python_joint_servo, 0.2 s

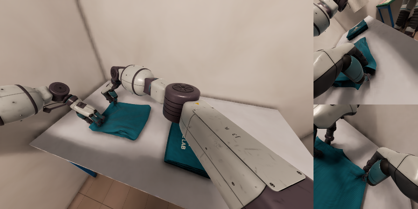R joints 108 -18 -88 38 98 -57 -37, 763 423 38, -1 -6 -100, 5 100 -6, 0, tips 21 42 153, 31 63 155, 4 57 153. L joints 93 81 -80 97 130 -69 -92, 568 451 25, -1 -13 -99, 4 99 -13, 36, tips 22 -30 154, 30 -86 155, 6 -87 155. Torso joints 403. Base. Head 9 43. Camera 228 11 559, 72 11 -68, 15 -99 0
right.servo_j([1.885, -0.318, -1.537, 0.672, 1.712, -0.990, -0.642])
right.gripper.move(0.000)
right.move_thumb(0.021, 0.042, 0.153)
right.move_index(0.031, 0.063, 0.155)
right.move_middle(0.004, 0.057, 0.153)
left.servo_j([1.620, 1.410, -1.404, 1.685, 2.277, -1.201, -1.608])
left.gripper.move(0.036)
left.move_thumb(0.022, -0.030, 0.154)
left.move_index(0.030, -0.086, 0.155)
left.move_middle(0.006, -0.087, 0.155)
torso.move(0.403)
base.move(0.000, 0.000, 0.000)
head.move(0.149, 0.750)

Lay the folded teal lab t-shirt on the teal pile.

right.servo_j([1.884, -0.321, -1.537, 0.666, 1.712, -0.991, -0.645])
right.move_thumb(0.025, 0.077, 0.139)
right.move_index(0.028, 0.038, 0.143)
right.move_middle(0.007, 0.050, 0.148)
left.servo_j([1.617, 1.407, -1.406, 1.680, 2.276, -1.199, -1.605])
left.gripper.move(0.027)
left.move_thumb(0.022, -0.035, 0.154)
left.move_index(0.030, -0.080, 0.155)
left.move_middle(0.006, -0.082, 0.155)
head.move(0.148, 0.751)
